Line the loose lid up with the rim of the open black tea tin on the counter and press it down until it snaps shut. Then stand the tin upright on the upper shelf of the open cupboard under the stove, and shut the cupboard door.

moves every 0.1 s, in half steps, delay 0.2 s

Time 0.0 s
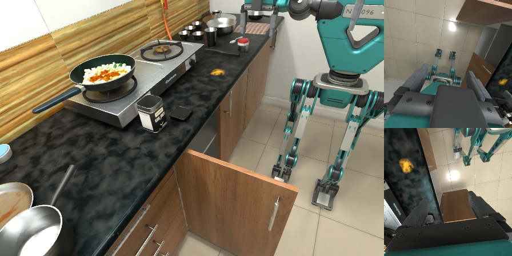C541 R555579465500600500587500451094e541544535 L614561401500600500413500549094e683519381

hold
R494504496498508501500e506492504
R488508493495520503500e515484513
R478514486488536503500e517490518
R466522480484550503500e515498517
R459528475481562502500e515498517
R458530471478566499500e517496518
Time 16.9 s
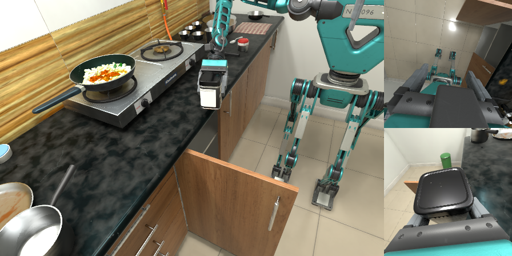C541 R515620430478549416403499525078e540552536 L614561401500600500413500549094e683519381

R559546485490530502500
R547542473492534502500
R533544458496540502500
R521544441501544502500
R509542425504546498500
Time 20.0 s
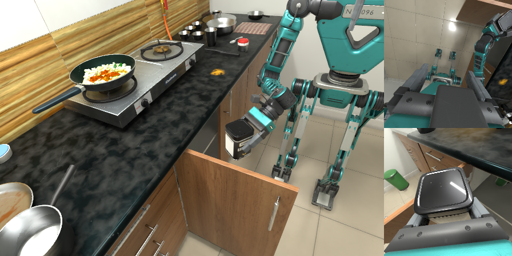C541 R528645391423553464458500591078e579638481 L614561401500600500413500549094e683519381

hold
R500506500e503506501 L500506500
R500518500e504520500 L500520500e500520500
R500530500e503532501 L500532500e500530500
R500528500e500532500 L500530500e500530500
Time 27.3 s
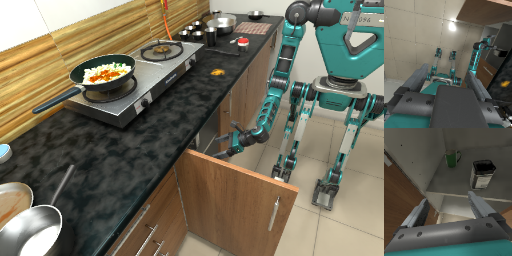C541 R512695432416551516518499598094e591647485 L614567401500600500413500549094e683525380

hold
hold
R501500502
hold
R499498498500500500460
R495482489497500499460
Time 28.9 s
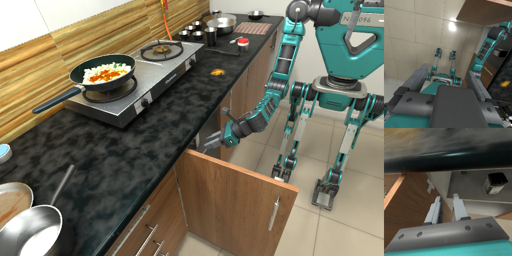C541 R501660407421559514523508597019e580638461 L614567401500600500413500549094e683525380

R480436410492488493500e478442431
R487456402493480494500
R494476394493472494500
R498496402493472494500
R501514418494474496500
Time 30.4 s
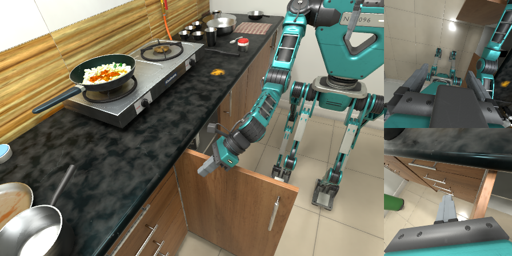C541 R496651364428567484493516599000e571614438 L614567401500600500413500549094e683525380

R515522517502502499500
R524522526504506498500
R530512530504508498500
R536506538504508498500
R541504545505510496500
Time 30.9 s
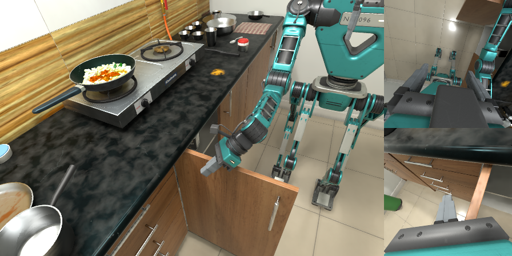C541 R499654368428568487496515599000e573618440 L614567401500600500413500549094e683525380

R554508563507514492500
R558504577507518492500e548546531
R554504587510520493500
R548504592512522492500
R536502596514520496500
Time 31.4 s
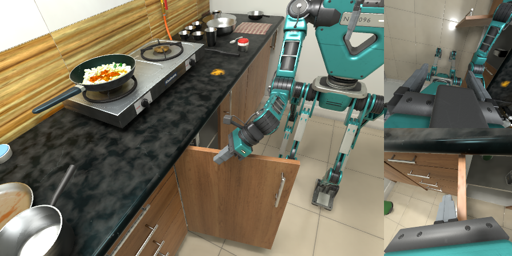C541 R511655382430572498508510599000e583630448 L614567401500600500413500549094e683526380

R525500601516518501500
R515498606521518508500
R503496605527514514500
R487498603530512517500
R474504600531512519500
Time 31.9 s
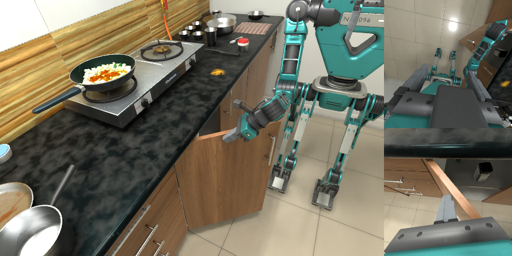C541 R520655412432569522526495596000e591641463 L614567401500600500413500549094e683525380

R466516591526512523500e492516554
R460526583521510526500
R456530571516508525500
R457530558513506523500
R463524544510504517500
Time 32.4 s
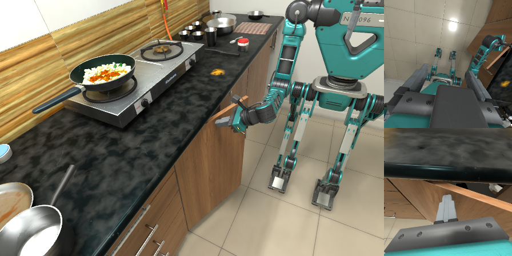C541 R512659438423546544539479590000e588646479 L614567401500600500413500549094e683525380

R470520534509504514500
R472518529506502513500
R473516528506502513500
R480514523505502511500
R485510516503502507500
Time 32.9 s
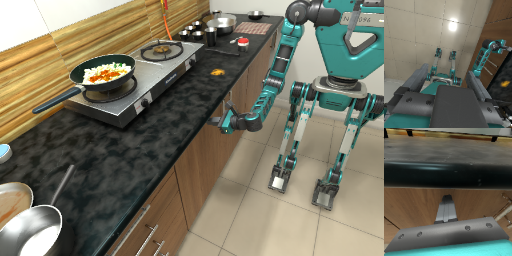C541 R503665448419531550545478587000e584646484 L614567401500600500413500549094e683525380

R493504508
hold
hold
hold
R515498489500500500540
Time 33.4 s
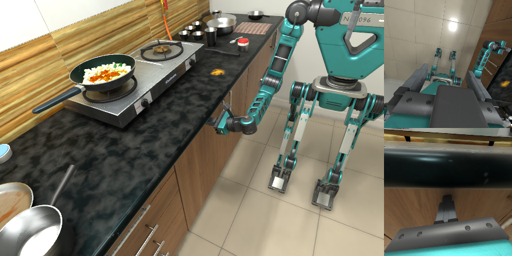C541 R500667452418525552547478585000e583646486 L614567401500600500413500549094e683525380

R532496478500500500540
R545494470500500500540
R554492465500500500540
R553492466500500500540
R544494472501500502540
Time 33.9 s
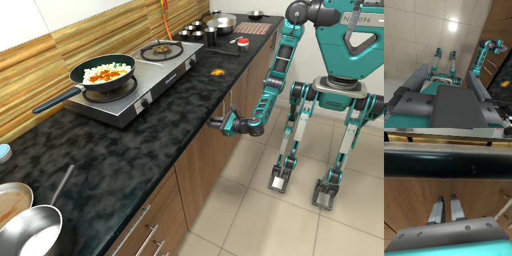C541 R507666446418525552547478585023e586646484 L614567401500600500413500549094e683525380

R531496481500500500540
R519498489500500500540
R509498496500500500540
R502500499
hold
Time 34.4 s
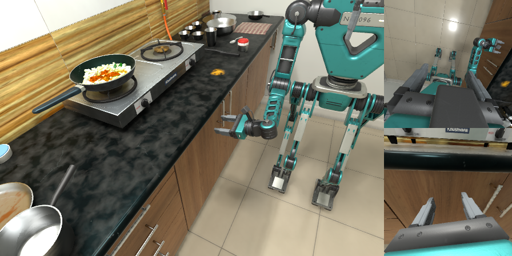C541 R517665441418525552547478585072e591646480 L614567401500600500413500549094e683525380

hold
hold
hold
hold
hold
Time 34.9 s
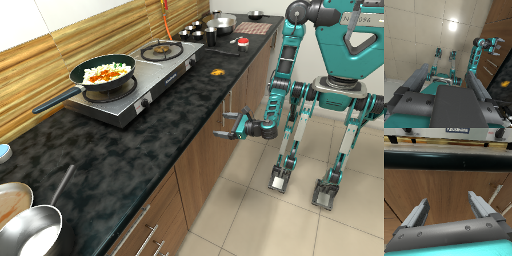C541 R517665441418525552547478585094e591646480 L614567401500600500413500549094e683525380

hold
hold
hold
hold
hold
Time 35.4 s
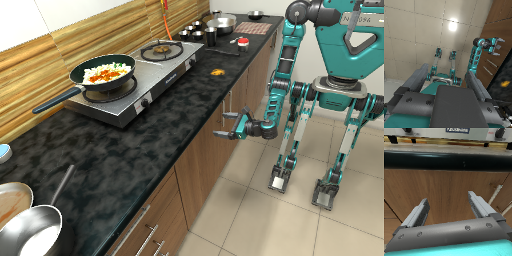C541 R517665441418525552547478585094e591646480 L614567401500600500413500549094e683525380

done
